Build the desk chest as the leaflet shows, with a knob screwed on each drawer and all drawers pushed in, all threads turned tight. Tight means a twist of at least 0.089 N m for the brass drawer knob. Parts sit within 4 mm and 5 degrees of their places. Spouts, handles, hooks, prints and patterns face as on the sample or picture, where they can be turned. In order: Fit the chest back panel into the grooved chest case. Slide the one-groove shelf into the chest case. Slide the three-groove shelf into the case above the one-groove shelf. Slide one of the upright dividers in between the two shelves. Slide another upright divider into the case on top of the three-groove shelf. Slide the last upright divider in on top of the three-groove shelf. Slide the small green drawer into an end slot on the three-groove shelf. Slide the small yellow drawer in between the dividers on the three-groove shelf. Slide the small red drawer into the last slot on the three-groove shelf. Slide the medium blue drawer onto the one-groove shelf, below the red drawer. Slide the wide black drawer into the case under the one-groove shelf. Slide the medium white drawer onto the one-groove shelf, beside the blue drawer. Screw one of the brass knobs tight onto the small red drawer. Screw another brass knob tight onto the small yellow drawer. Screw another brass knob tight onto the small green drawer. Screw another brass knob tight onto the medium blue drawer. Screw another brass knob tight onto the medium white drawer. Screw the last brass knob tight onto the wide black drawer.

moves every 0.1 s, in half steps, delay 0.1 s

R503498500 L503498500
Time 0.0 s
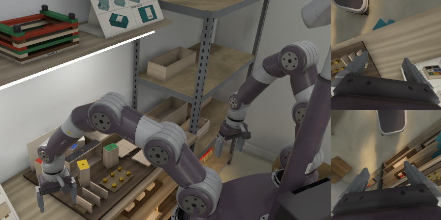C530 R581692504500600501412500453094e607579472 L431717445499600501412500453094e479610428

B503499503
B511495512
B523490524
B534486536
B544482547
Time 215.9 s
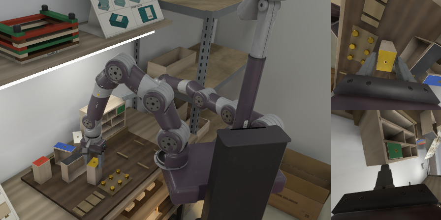C530 R464701613410538480522501402000e563673574 L445736520500600501405499531053e475615509

hold
hold
L503498499500500500460
L503498499500500500460
L501498498500500500460
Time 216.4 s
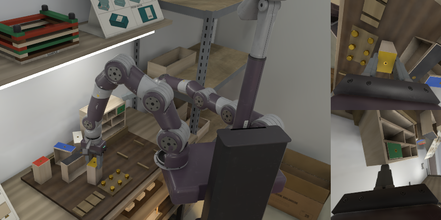C530 R464701613410538480522501402000e563673574 L445736520500600501405499531041e475615510

hold
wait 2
L502482501
L506466502501502503500
L522452520504506512500
L539448542508510523500
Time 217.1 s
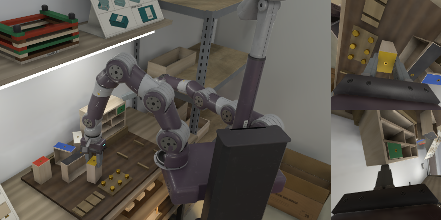C530 R464701613410538480522501402000e563673574 L445733520499600502405499531040e477613509

L550454557512512529500
L554464558517514528500
L552476558519516527500e554476511
L552484559522516526500
L552490564524516525500
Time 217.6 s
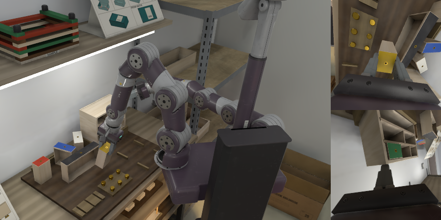C530 R464701613410538480522501402000e563673574 L457723533476596514412473540040e494603511

Re498490499 L551494566527518524500e538510513
L545498559522518526500e531518519
L539500554517518528500
L531500547513516533500
L524500542510514534500
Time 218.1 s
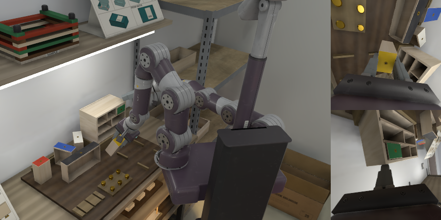C530 R464701612410538480522501402000e563673574 L468722548458584535429446544040e503605516

L520500540509512536500
L519498540512510535500
L517496537516508535500
L515492538519508533500
L510492539521504534500
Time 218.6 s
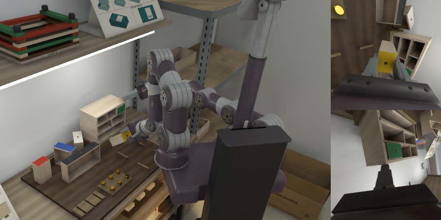C530 R464701613410538480522501402000e563673574 L474721559439563548454423544040e509615531

L508490540523502533500
L507488537525500529500
L505484536527498528500
L502482533527494528500
L498480532528492526500
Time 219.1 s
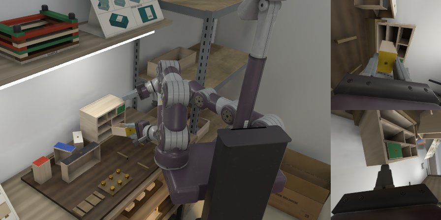C530 R464701613410538480522501402000e563673574 L476719568426533558479406526040e518631543

L496478531527490524500
L493476527525490523500
L494480519520490519500
L497486512514494512500
L499494504507496505500
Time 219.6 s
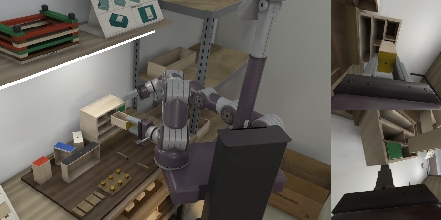C530 R464701613410538480522501402000e563673574 L475714576417503556498400503040e523643549

hold
L501500498500500500500
hold
L500498500
L493498506
L485498511500502500500
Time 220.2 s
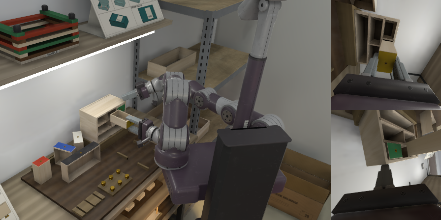C530 R464701613410538480522501402000e563673574 L474713576416500554501400500040e524644550

L482498512
L486498509
L488498508
L489498506
hold
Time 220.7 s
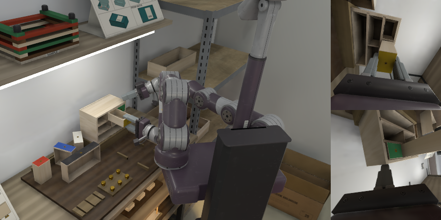C530 R464701613410538480522501402000e563673574 L471713579417500555501400500040e519644550

hold
hold
hold
L491498507
L479498515
L465498523
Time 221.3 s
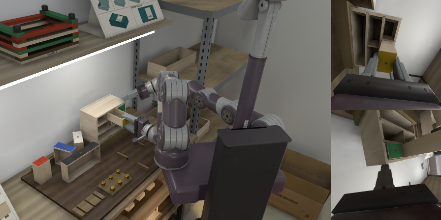C530 R464701613410538480522501402000e563673574 L469713580417500555501400500040e518644550

L457498528
L456498530
L459498527
L470498520
L482498512500500500511
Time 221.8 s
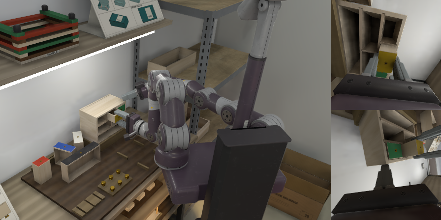C530 R464701613410538480522501402000e563673574 L458713587416500555500400500040e509644550

L493498506
hold
hold
hold
L510498491
L520498487
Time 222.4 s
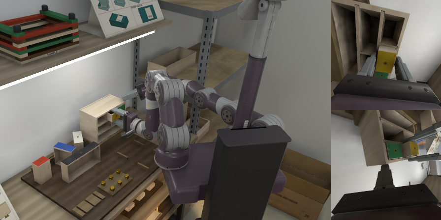C530 R464701613410538480522501402000e563673574 L456713589416500555500400500051e507644550

L526498483
L526500484
L517498490
hold
hold
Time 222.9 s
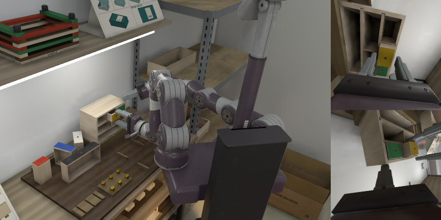C530 R464701613410538480522501402000e563673574 L461713585417500555500400500051e511644550

L500500500500500500469
hold
hold
L501498498
hold
L497498501
